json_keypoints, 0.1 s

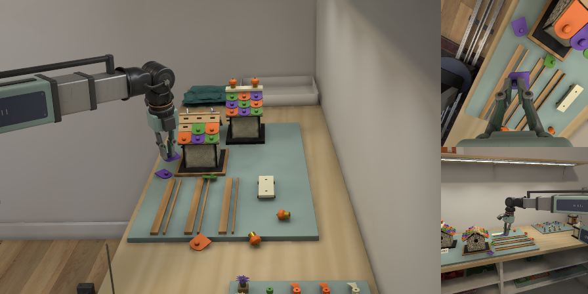R 501 -448 144, 19 0 -98, 53 -84 11, 11. Base. Camera -977 -720 730, 93 8 -36, 6 -100 -5
{"arm": {"points": [478.1, -447.4, 261.8, 493.0, -435.0, 142.4, 509.4, -460.9, 145.7]}, "base": [0.0, 0.0, 0.000]}

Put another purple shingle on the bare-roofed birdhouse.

{"arm": {"points": [506.7, -458.1, 289.5, 535.0, -452.4, 172.6, 550.2, -464.7, 177.4]}}
